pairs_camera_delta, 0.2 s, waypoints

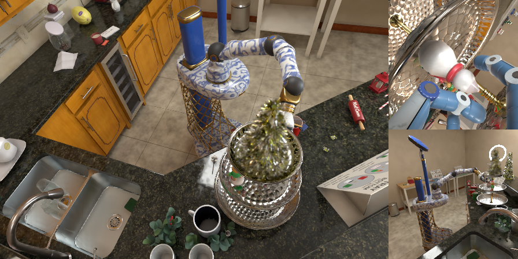R 301 78 930, -29 96 1, -35 -10 -93, 54, tips 0 28 102, 33 19 149, -34 19 148. Base. Camera 1110, -12 -58 -81

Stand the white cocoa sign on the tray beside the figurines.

position x=+3 y=-7 z=-1 grip=+8 thumb thumb_x=+0 thumb_y=+0 thumb_z=-1 index index_x=+5 index_y=+3 index_z=-2 middle middle_x=-5 middle_y=+4 middle_z=-2 | base forward=+0 left=+1 turn_left=+0.0
